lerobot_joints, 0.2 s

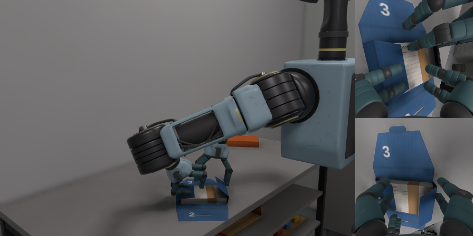R joints 78 29 -99 101 -107 68 31, 449 -37 46, 10 15 -98, -71 -68 -17, 92, tips 19 -54 131, 19 54 131, -19 54 131, -19 -54 131. L joints 61 39 -82 86 -72 62 -108, 440 49 36, -23 -61 -76, -72 -42 55, 36, tips 19 26 110, 19 -26 111, -19 -24 108, -19 26 111. Torso joints 703. Base. Camera -268 865 496, 68 -70 -20, -72 -70 -1
{"right_j1.pos": 77.9, "right_j2.pos": 29.3, "right_j3.pos": -98.6, "right_j4.pos": 101.0, "right_j5.pos": -106.8, "right_j6.pos": 68.3, "right_j7.pos": 31.2, "right_grip.pos": 83, "right_thumb_x.pos": 18.5, "right_thumb_y.pos": -54.4, "right_thumb_z.pos": 131.2, "right_index_x.pos": 18.6, "right_index_y.pos": 54.1, "right_index_z.pos": 131.2, "right_middle_x.pos": -18.6, "right_middle_y.pos": 53.7, "right_middle_z.pos": 131.1, "right_ring_x.pos": -18.6, "right_ring_y.pos": -54.1, "right_ring_z.pos": 131.0, "left_j1.pos": 60.6, "left_j2.pos": 38.9, "left_j3.pos": -82.4, "left_j4.pos": 86.4, "left_j5.pos": -72.1, "left_j6.pos": 62.5, "left_j7.pos": -108.2, "left_grip.pos": 33, "left_thumb_x.pos": 18.6, "left_thumb_y.pos": 26.2, "left_thumb_z.pos": 110.5, "left_index_x.pos": 18.6, "left_index_y.pos": -26.5, "left_index_z.pos": 110.8, "left_middle_x.pos": -18.6, "left_middle_y.pos": -23.5, "left_middle_z.pos": 108.4, "left_ring_x.pos": -18.6, "left_ring_y.pos": 25.9, "left_ring_z.pos": 110.5, "t1.pos": 702.7, "forward.pos": 0.0, "left.pos": 0.0, "turn_left.pos": 0.0}

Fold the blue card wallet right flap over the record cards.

{"right_j1.pos": 78.1, "right_j2.pos": 28.3, "right_j3.pos": -98.2, "right_j4.pos": 99.6, "right_j5.pos": -106.2, "right_j6.pos": 68.7, "right_j7.pos": 31.2, "right_grip.pos": 82, "right_thumb_x.pos": 18.5, "right_thumb_y.pos": -54.3, "right_thumb_z.pos": 131.2, "right_index_x.pos": 18.6, "right_index_y.pos": 54.0, "right_index_z.pos": 131.3, "right_middle_x.pos": -18.6, "right_middle_y.pos": 51.5, "right_middle_z.pos": 132.0, "right_ring_x.pos": -18.6, "right_ring_y.pos": -54.1, "right_ring_z.pos": 131.5, "left_j1.pos": 60.3, "left_j2.pos": 38.9, "left_j3.pos": -82.4, "left_j4.pos": 86.3, "left_j5.pos": -71.9, "left_j6.pos": 62.3, "left_j7.pos": -108.4, "left_grip.pos": 33, "left_thumb_x.pos": 18.6, "left_thumb_y.pos": 26.1, "left_thumb_z.pos": 110.3, "left_index_x.pos": 18.6, "left_index_y.pos": -25.8, "left_index_z.pos": 110.1, "left_middle_x.pos": -18.6, "left_middle_y.pos": -27.7, "left_middle_z.pos": 111.6, "left_ring_x.pos": -18.6, "left_ring_y.pos": 26.2, "left_ring_z.pos": 110.6, "t1.pos": 702.3, "forward.pos": -0.1, "left.pos": 0.0, "turn_left.pos": 0.0}
